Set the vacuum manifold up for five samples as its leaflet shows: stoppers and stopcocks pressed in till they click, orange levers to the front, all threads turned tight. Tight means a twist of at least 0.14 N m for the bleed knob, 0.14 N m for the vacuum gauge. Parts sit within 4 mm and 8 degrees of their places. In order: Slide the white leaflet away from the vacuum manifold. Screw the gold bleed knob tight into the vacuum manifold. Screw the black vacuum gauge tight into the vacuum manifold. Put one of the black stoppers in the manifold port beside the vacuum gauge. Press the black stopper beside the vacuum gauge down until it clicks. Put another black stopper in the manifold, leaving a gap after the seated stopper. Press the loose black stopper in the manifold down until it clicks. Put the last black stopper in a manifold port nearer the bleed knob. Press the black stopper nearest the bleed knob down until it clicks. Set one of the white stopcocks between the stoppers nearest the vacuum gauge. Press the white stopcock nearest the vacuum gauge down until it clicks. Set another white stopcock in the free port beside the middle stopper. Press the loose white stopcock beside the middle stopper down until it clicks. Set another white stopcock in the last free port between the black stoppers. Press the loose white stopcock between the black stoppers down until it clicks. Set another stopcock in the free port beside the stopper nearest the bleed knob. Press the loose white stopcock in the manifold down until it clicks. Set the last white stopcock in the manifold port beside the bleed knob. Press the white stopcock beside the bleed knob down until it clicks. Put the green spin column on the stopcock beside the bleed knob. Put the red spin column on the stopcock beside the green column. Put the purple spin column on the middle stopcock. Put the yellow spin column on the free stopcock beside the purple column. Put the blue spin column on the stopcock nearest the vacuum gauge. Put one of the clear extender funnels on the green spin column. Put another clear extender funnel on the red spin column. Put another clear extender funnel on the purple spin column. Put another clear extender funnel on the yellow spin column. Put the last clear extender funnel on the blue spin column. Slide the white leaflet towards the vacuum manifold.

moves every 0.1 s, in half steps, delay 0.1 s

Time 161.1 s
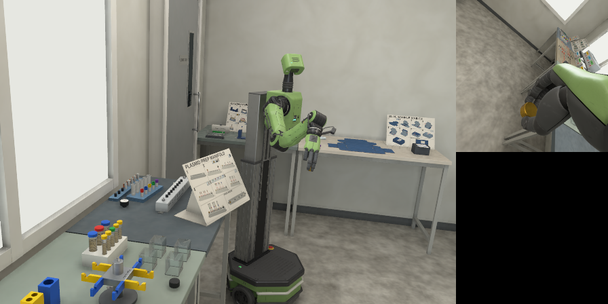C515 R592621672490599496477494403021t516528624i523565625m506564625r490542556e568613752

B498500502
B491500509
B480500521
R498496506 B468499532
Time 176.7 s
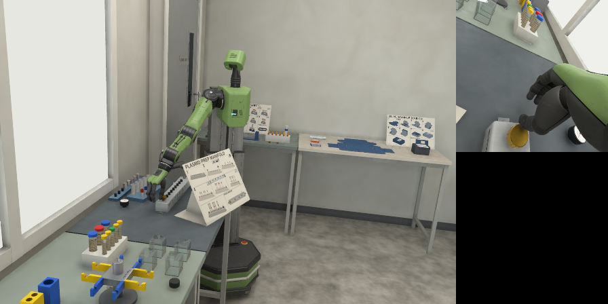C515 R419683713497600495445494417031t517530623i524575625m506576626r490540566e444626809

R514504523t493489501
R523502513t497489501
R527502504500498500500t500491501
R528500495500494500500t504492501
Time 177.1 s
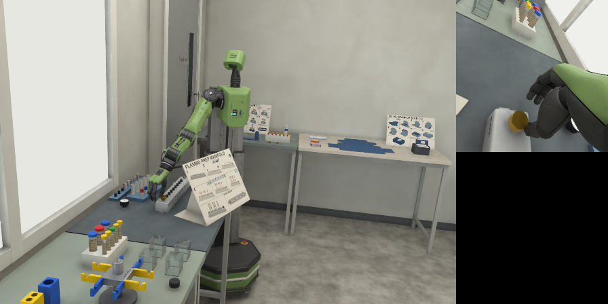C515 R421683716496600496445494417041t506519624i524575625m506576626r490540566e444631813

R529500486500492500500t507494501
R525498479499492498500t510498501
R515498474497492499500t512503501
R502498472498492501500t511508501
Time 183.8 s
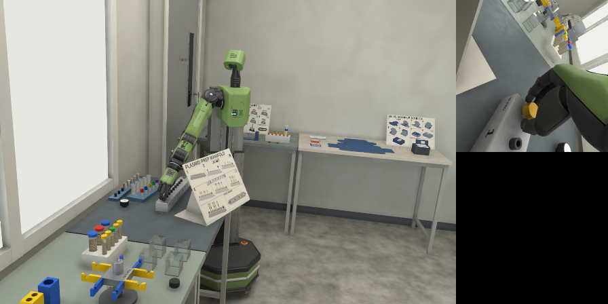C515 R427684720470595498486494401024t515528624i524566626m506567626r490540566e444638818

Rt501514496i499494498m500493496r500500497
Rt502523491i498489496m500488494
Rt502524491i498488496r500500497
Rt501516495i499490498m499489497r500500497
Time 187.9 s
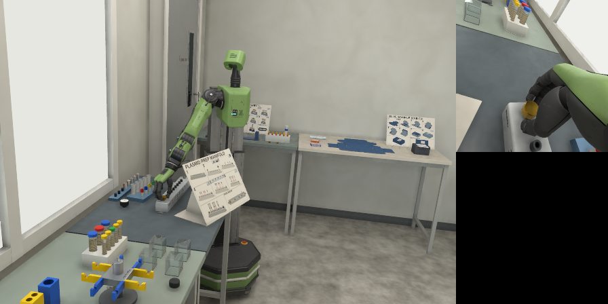C515 R427683720505599488433494426035t515522624i524572626m507572626r490541565e442638819

R495458504500508500500i500515500
R487446511502512499500
R476432518504516501500
R468416523509520501500
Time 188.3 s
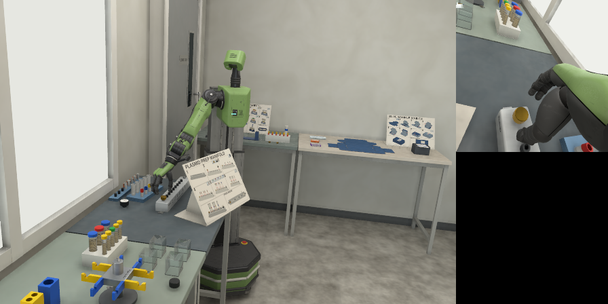C515 R424672723503599489427495432064t515508624i524587626m507586626r490540566e439636819

R464404524515520501500
R464400524519516500500
R464400524521512500500
R460402526523506499500
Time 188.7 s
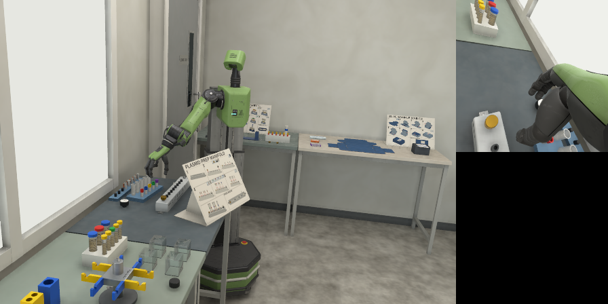C515 R417651728502600501419502441064t515507624i524587626m507587625r490540566e436626813

R460400526521500500500
R461402527519494500500
R462406527515492500500
R466414526510494499500
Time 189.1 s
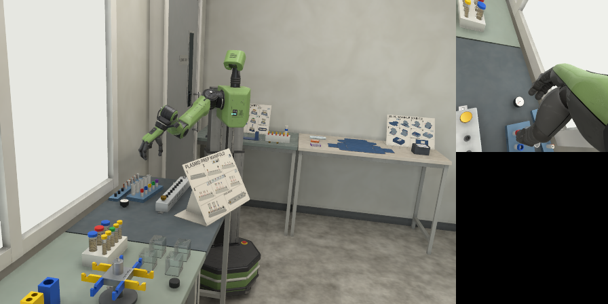C515 R407628735503599515421511440064t515507624i524587626m507587625r490540566e432613808

R475436521504496501500
R489470510
hold
hold
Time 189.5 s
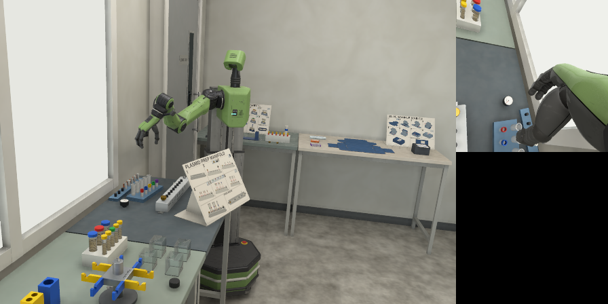C515 R405622737502599517421512439064t515507624i524587626m507587625r490540566e430609807

hold
hold
hold
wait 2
B500500502
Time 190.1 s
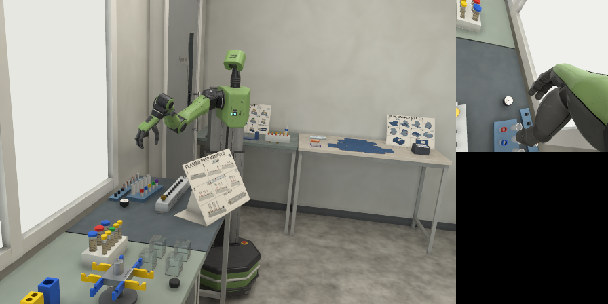C515 R405622737502599517421512439064t515507624i524587626m507587625r490540566e430609807

B500500507
R501500502 B500500515
B500500524
R504500499 B500500532
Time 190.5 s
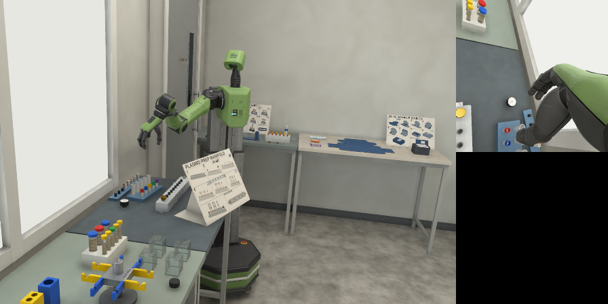C515 R411622733501599517424512436064t515507624i524587626m507587625r490540566e434609804

B500500540
R504500499 B500500547
B500500553
B500500559
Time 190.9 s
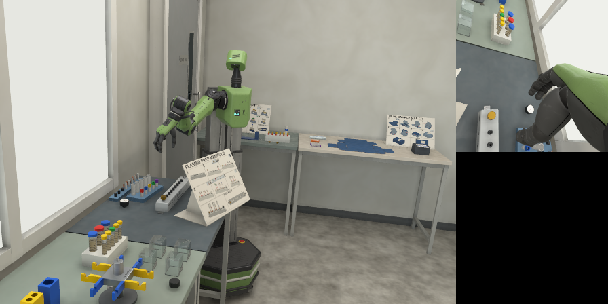C515 R436622721499599517433512427064t515507624i524587626m507587625r490540566e449609795

B500500564
B500500569
R502500500 B500500574
B500500578
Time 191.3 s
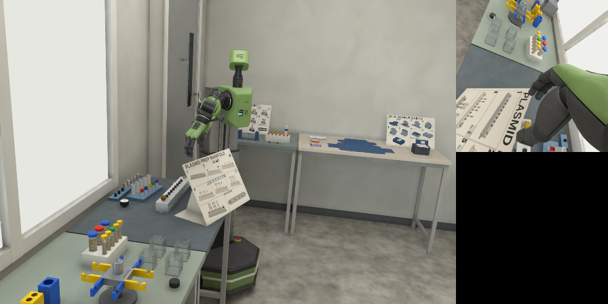C515 R475622711496599516450512414064t515507624i524587626m507587625r490540566e472609786

B500500580
R502498502 B500500582
R502498502 B500500584
B500500585
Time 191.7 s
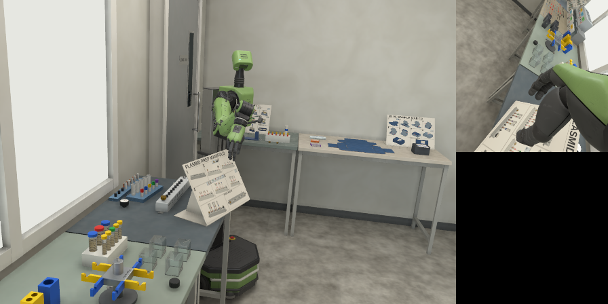C515 R523622710492599515472512405064t515507624i524587626m507587625r490540566e503609781

B500500584
B500500583
B500500582
B500500579
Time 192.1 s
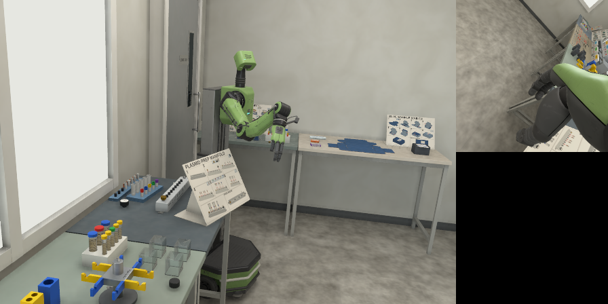C515 R571622720489599512496512401064t515507624i524587626m507587625r490540566e533609784

B500500575
B500500572
B500500567
B500500561
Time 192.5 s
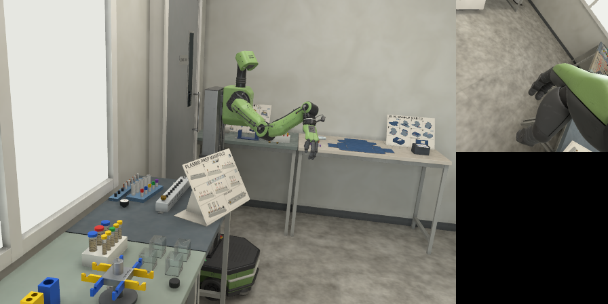C515 R610622739486599510518512402064t515507624i524587626m507587625r490540566e559609793

B500500555
R499500499 B500500549
B500500542
R499498498 B500500534
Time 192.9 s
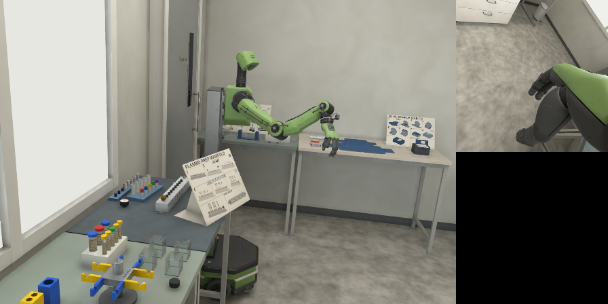C515 R634623756485599507532512406064t515507624i524587626m507587625r490540566e575609802

B500500527
B500500518
R499500498 B500500510
hold
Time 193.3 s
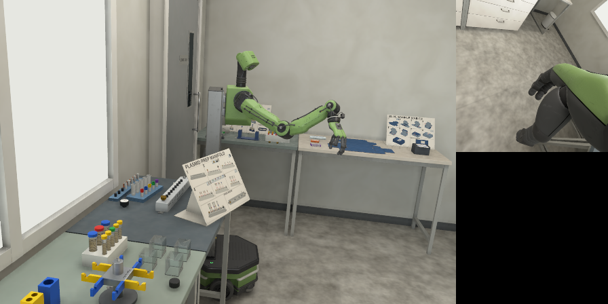C515 R642622764484599506538512408064t515507624i524587626m507587625r490540566e581609807

R499500498 B503500495
B508500487
B513500479
R502502499 B518500473
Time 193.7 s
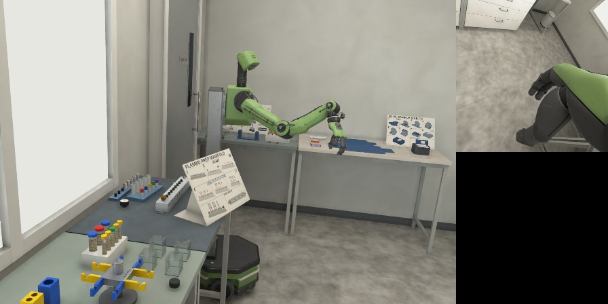C515 R640622759485599507535512407064t515507624i524587626m507587625r490540566e581609804

B522499466
B526499459
R499500498 B530499453
B534498448
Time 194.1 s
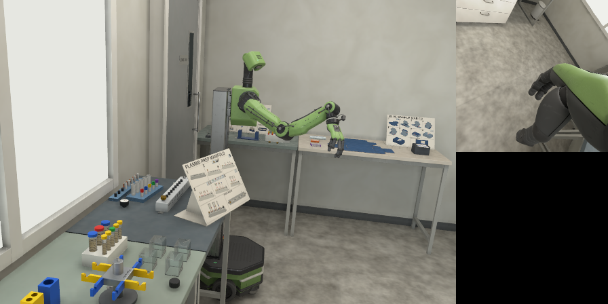C515 R633622744485599508524512404064t515507624i524587626m507587625r490540566e579609796

R501500499 B537498441
B541498437
B544497433
B547497427
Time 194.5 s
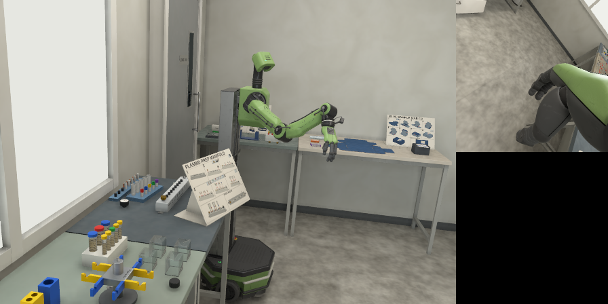C515 R618622722487599511505512401064t515507624i524587626m507587625r490540566e575609783

R498500499 B548496424
R498500499500500500500 B550496422
B553496419
B554496419
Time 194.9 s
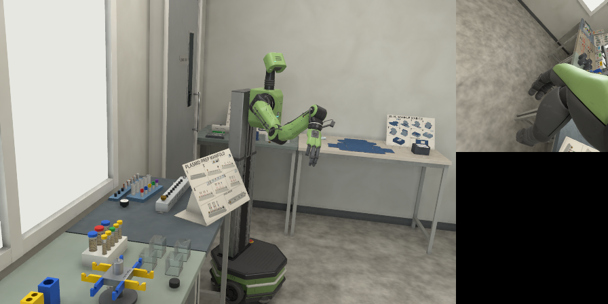C515 R593622698490599514482512402064t515507624i524587626m507587625r490540566e565609768

B554495416
B554495416
B555495417
B554495418
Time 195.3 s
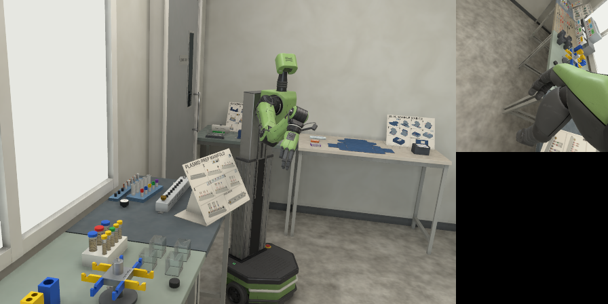C515 R560622680494599516457512410064t515507624i524587626m507587625r490540566e551609755

B553495419
B552496421
B550496424
B548496426
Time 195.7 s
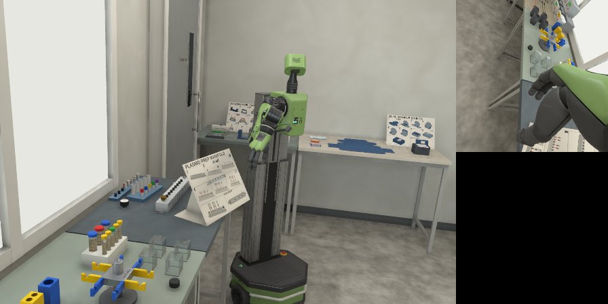C515 R527622671498599517437512423064t515507624i524587626m507587625r490540566e536609746

B546496429
B544496434
B540497439
B536497446
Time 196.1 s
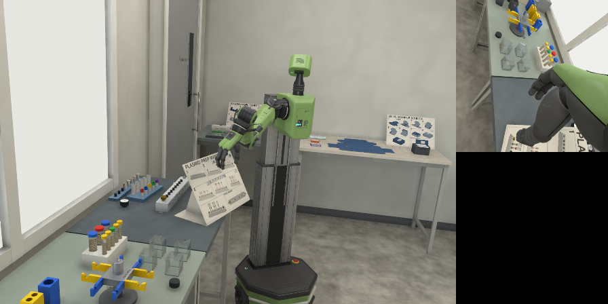C515 R497622670501599517422512438064t515507624i524587626m507587625r490540566e521609741

B533497451
R501498504 B529498457
R503500501 B525498465
B521498471
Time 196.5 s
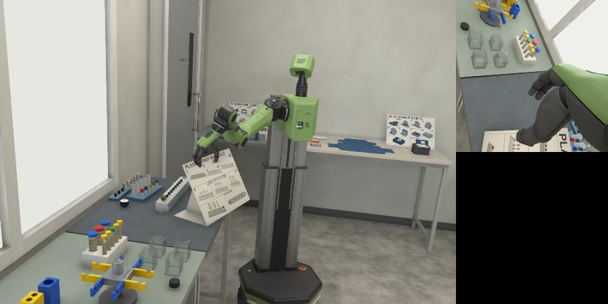C515 R476622674504599516414512450064t515507624i524587626m507587625r490540566e511609740

B517499478
B512499485
R503498501 B507499491
B502499495
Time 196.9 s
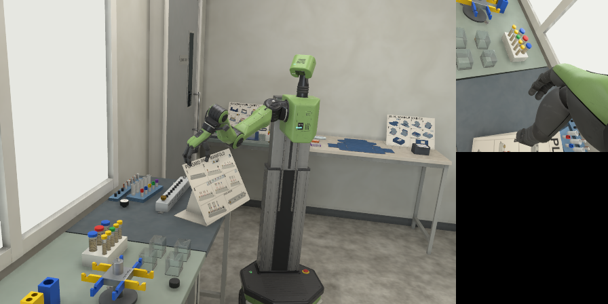C515 R470623674505599516412512454064t515507624i524587626m507587625r490540566e507609739

hold
hold
hold
hold
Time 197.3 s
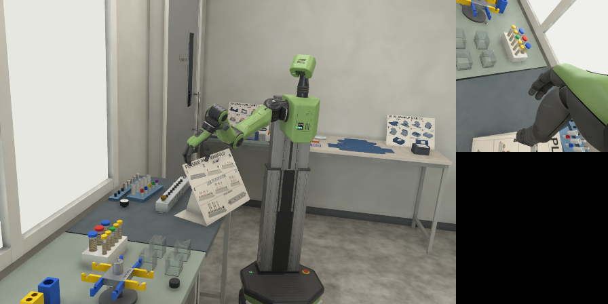C515 R470622675505599516412512454064t515507624i524587626m507587625r490540566e507609739

hold
hold
hold
hold
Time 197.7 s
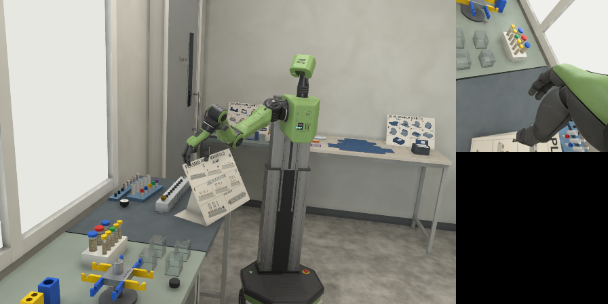C515 R469622675505599516412512455064t515507624i524587626m507587625r490540566e507609740

hold
B500500499
B504500493
B511500481
R497500499 B520500469
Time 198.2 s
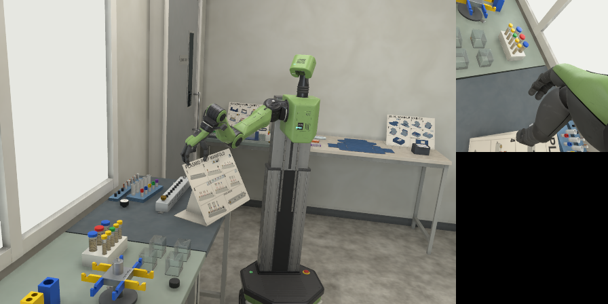C515 R465622678505599516410512458064t515507624i524587626m507587625r490540566e504609741

B527499460
B533499451
R499502498 B538499443
B542498435
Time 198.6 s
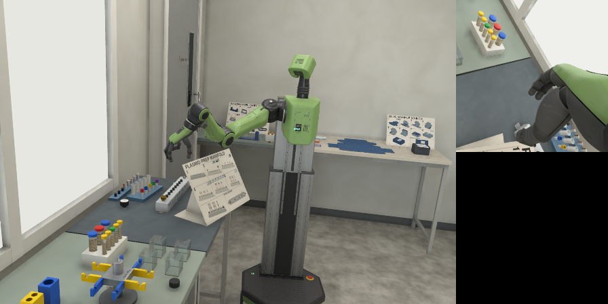C515 R443622687508599515405512472064t515507624i524587626m507587625r490540566e492609743

B543498430
B543498429
R499500501 B543498430
B540498432
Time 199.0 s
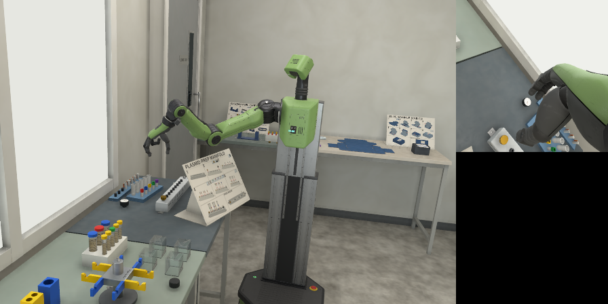C515 R417622706511599513401512494064t515507624i524587626m507587625r490540566e477609749

B535498439
B530499449
R503498502 B524499461
B516500473
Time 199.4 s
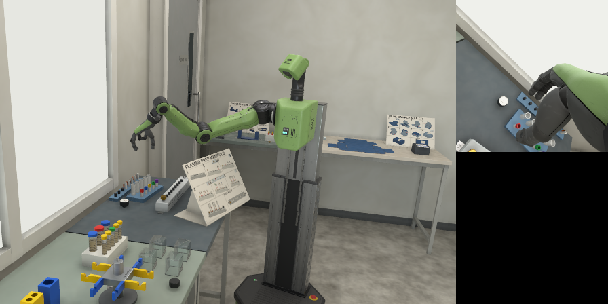C515 R400622722513599511401512510064t515507624i524587626m507587625r490540566e467609756

B508500485
R505498498 B507500495
B516500498
B531500498
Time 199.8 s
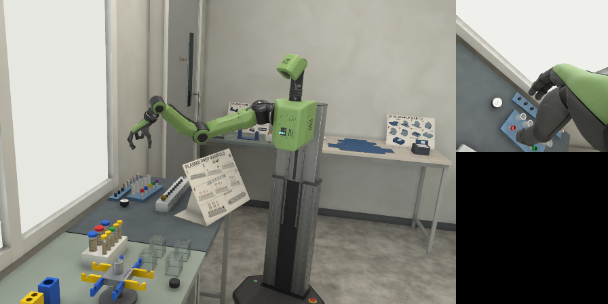C515 R398622724513599510401512512064t515507624i524587626m507587625r490540566e465609755

B545500500
B553500502
B554500502
B548500501
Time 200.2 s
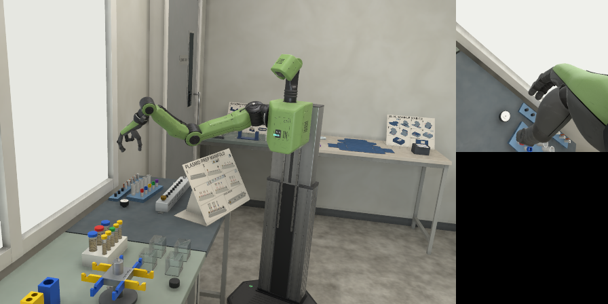C515 R386623704513599511402512513064t515507624i524587626m507587625r490540566e454609737

B537501501
B521501501
R503496506
hold
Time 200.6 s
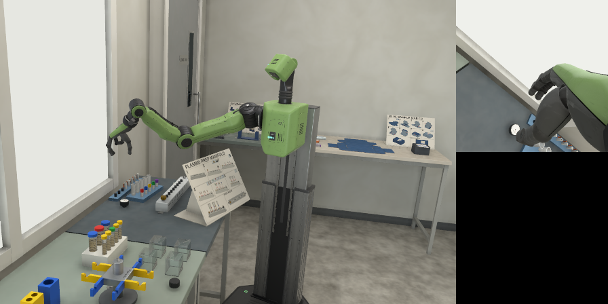C515 R381623694513598511401512512064t515507624i524587626m507587625r490540566e449609727

hold
hold
hold
hold
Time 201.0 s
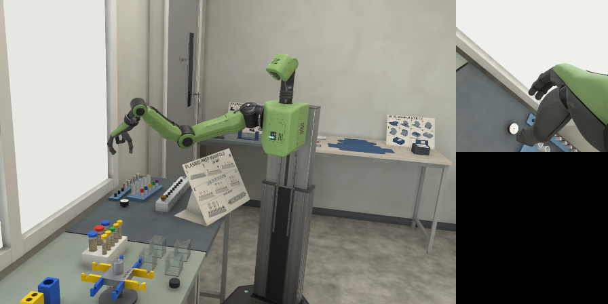C515 R382622696513599511401512512064t515507624i524587626m507587625r490540566e450609728

hold
hold
R500524513500512500500 B500500500
R495552522500524500500
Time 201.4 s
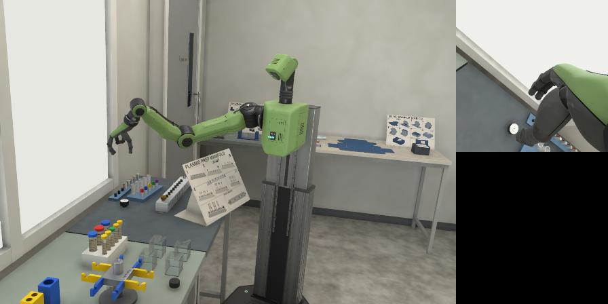C515 R382624697513599510402512516064t515507624i524587626m507587625r490540566e450610729

R494568529500532500500
R494570533500534500500
R495572536499536502500
R496574534499536502500
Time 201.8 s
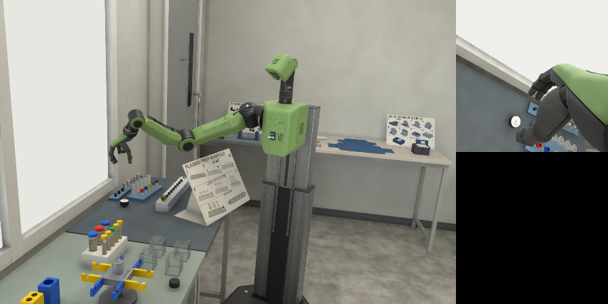C515 R381639703515599506409512539064t515507624i524587626m507587625r490540566e451616733

R496576534499536502500
R496576534500536500500
R495580536500536500500
R494582537499534502500
